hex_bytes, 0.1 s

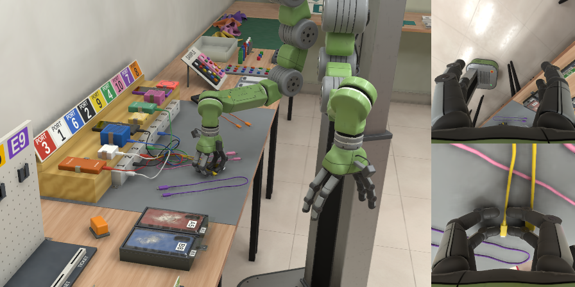R 3 894 1759, 1 100 1, 72 -1 69, 9, tips 18 -12 131, 18 12 130, -18 14 130, -18 -13 131. L 294 639 1111, 0 100 0, -93 0 -38, 126, tips 18 74 147, 18 -74 147, -18 -74 147, -18 74 147. Base. Camera 893, 1 41 91, 100 -3 0

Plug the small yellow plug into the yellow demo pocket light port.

800800800800800800FAB8008188018007E68008008127FC800800800800800800800800800000800800800800800800800800800800800800800800800
